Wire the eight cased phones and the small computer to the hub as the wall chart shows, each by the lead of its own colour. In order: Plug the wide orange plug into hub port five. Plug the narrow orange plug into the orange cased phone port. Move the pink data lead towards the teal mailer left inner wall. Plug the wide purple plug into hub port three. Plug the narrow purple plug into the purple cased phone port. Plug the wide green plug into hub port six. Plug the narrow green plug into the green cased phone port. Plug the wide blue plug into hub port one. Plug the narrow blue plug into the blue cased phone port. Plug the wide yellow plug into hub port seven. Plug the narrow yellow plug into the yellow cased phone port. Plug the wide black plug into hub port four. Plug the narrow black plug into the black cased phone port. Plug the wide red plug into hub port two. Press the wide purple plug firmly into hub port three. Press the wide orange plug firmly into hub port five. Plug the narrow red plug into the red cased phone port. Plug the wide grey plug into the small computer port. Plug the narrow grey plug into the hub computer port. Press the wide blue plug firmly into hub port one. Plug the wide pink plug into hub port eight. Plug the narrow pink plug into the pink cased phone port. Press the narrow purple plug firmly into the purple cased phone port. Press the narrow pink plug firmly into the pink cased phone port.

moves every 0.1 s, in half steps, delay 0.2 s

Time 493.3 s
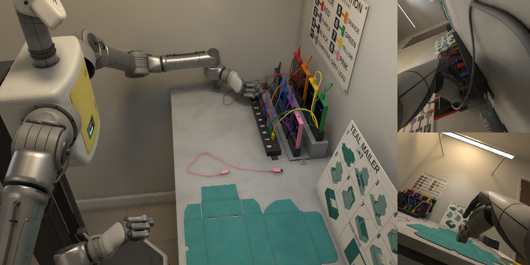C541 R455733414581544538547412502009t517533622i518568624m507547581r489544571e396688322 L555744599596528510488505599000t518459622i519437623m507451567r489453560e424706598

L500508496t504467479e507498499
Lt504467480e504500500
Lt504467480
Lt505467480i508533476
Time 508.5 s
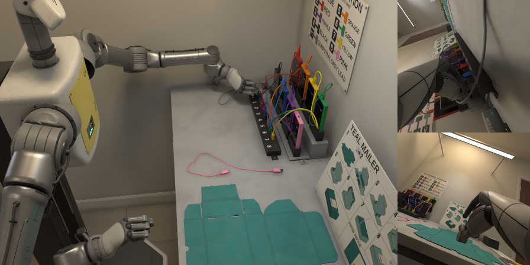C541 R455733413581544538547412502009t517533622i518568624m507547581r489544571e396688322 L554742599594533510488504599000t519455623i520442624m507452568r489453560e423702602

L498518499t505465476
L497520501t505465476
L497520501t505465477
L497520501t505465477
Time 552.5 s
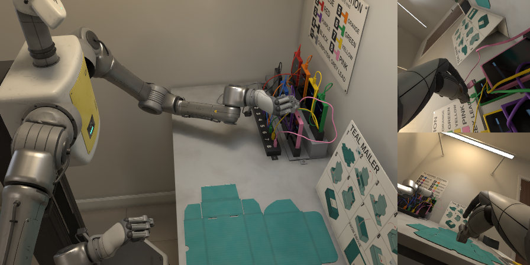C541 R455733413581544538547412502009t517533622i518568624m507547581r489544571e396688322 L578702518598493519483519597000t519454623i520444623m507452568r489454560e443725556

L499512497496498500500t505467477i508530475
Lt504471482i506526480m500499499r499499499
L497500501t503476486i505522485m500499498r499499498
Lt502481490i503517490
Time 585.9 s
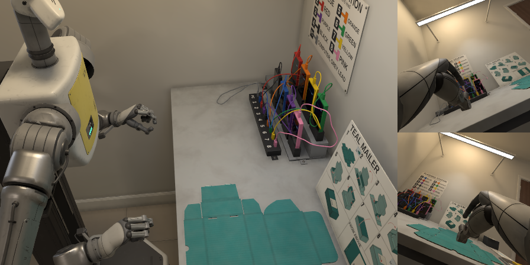C541 R455733413581544538547412502009t517533622i518568624m507547581r489544571e396688322 L446734531587544477454589495009t517467622i518431623m507453580r489456571e316697562

hold
hold
hold
L502500501
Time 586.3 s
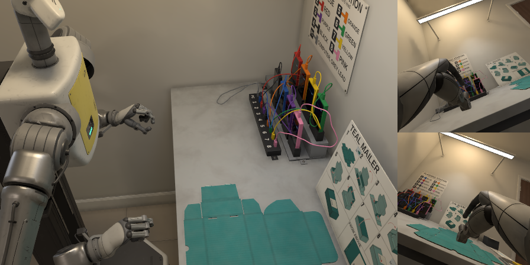C541 R455733413581544538547412502009t517533622i518568624m507547581r489544571e396688322 L445734531586545477453588494009t517467622i518431623m507453580r489456571e315695562

hold
hold
hold
hold
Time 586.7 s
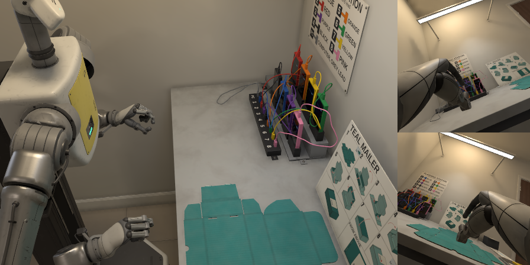C541 R455733413581544538547412502009t517533622i518568624m507547581r489544571e396688322 L445734531586545477453588494009t517467622i518431623m507453580r489456571e315696562

done
